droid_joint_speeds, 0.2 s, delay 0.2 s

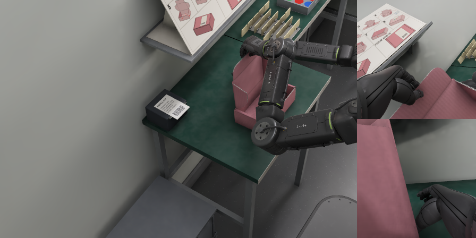R joints 28 15 -22 59 81 -38 -4, 618 -88 862, 3 82 -57, 100 -1 4, 81, tips 13 -13 101, 18 89 104, 3 90 105, -11 90 102, -23 87 86. L joints 49 16 -60 104 5 -73 53, 574 -40 1052, 38 -11 -92, -88 25 -40, 0, tips 14 -34 103, 17 -45 106, 2 -42 104, -11 -39 102, -24 -40 91. Torso joints 812. Base. Camera -74 1103 2234, 43 -49 -76, -80 -60 -8

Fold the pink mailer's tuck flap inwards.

[0.00, 0.00, 0.00, 0.01, -0.01, 0.00, 0.01, 0.00, 0.000, 0.000, 0.000, 0.000, 0.000, 0.000, 0.000, 0.000, 0.000, 0.000, 0.000, 0.000, 0.000, 0.000, 0.000, -0.21, 0.10, -0.09, 0.21, -0.59, 0.20, 0.24, 1.00, -0.001, 0.001, 0.005, 0.000, 0.000, 0.000, -0.001, -0.011, 0.009, 0.000, 0.000, 0.000, 0.000, 0.000, 0.000, -0.001, 0.000, 0.000, 0.00]
